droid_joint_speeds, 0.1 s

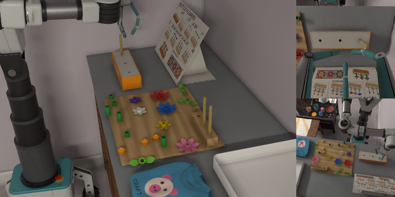R joints 84 -4 -83 90 81 -97 27, 491 222 1007, 2 2 -100, 41 91 2, 38, tips 0 -25 199, 22 13 199, -22 12 199. Torso joints 409. Base. Camera 402 -1555 1709, 8 85 -52, 99 -13 -5

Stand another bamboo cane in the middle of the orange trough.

[-0.01, 0.50, 0.07, 0.26, 0.03, -0.04, -0.25, 0.78, 0.000, 0.000, 0.000, 0.000, 0.000, 0.000, 0.000, 0.000, 0.000, 0.001, 0.000, 0.000, 0.00]
